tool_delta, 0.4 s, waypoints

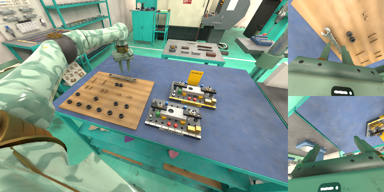R 497 264 130, 26 87 41, -84 -1 54, 110. L -121 360 595, 0 100 0, -91 0 -41, 34. Base. Camera 1323, 0 71 70, 100 0 0

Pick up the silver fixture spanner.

R500501500500501500500 L475505535501500430500 B500500500
